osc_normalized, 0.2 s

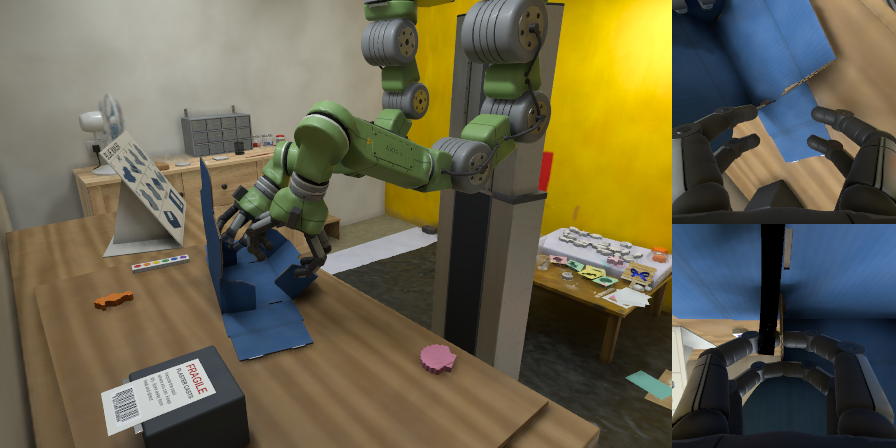R 583 -81 70, 71 0 -71, 0 100 1, 0, tips 19 -9 130, 18 5 130, -18 4 129, -18 -6 129. L 518 172 119, 23 -32 -92, -76 53 -37, 54, tips 18 35 135, 18 -35 135, -18 -35 135, -18 35 135. Base. Camera 719 849 442, -39 -86 -34, -91 42 -2

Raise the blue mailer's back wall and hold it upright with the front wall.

[0.000, 0.000, 0.000, 0.000, 0.000, 0.000, 1.00, 0.000, 0.000, 0.000, 0.000, 0.000, 0.000, 0.000, 0.000, 0.000, 0.000, 0.000, 0.000, -0.005, 0.067, -0.057, -0.248, 0.226, 0.230, 0.14, 0.000, 0.000, 0.000, 0.000, 0.000, 0.000, 0.000, 0.000, 0.000, 0.000, 0.000, 0.000, 0.000, 0.000, 0.000]
